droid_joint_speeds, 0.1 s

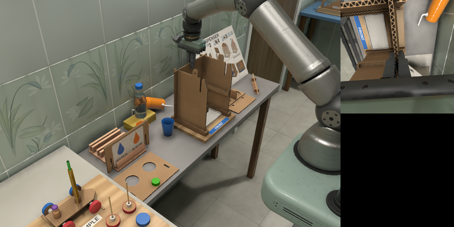R joints 3 49 -20 71 16 63 66, 659 -164 269, 0 -2 -100, 100 1 0, 5. Torso joints 589. Base. Camera -73 820 881, 53 -62 -58, -76 -65 0

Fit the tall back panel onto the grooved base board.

[0.03, 0.02, 0.01, -0.03, 0.01, 0.01, -0.02, 1.00, -0.001, 0.000, 0.000, 0.00]
